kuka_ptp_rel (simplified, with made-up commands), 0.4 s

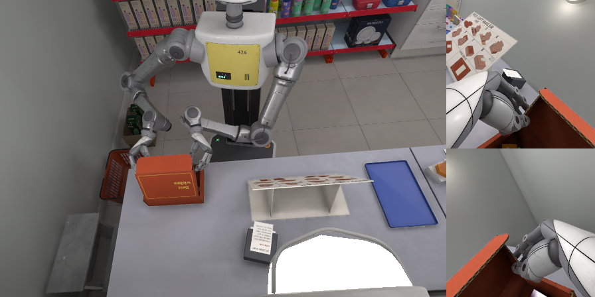R joints -1 56 -31 130 -21 -60 149, 566 -324 973, 76 47 -44, 53 -85 1, 4, tips 17 43 134, 26 65 137, 6 60 136, -11 55 130. L joints 33 -7 -72 95 -46 -117 154, 521 -113 972, 86 -26 -43, -29 -96 -1, 5, tips 17 -40 135, 27 -63 137, 6 -58 136, -11 -53 130. Torso joints 743. Base. Camera 952 155 1886, -50 -15 -85, -17 98 -7

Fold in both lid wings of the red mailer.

R: PTP_REL {A1 -7.88, A2 -12.85, A3 5.00, A4 -4.27, A5 -12.40, A6 2.81, A7 0.36}
R: GRIP(0.0)
R: SET_thumb({thumb_x 0.0, thumb_y -1.0, thumb_z 0.5})
R: SET_index({index_x 0.7, index_y 2.0, index_z 0.9})
R: SET_middle({middle_x 0.4, middle_y 1.1, middle_z 0.1})
L: PTP_REL {A1 -1.98, A2 2.69, A3 -6.81, A4 -1.39, A5 -1.67, A6 0.04, A7 9.22}
L: GRIP(0.0)
L: SET_thumb({thumb_x -0.4, thumb_y 2.5, thumb_z 0.9})
L: SET_index({index_x 0.5, index_y -2.4, index_z 1.0})
L: SET_middle({middle_x 0.1, middle_y -0.9, middle_z 0.4})
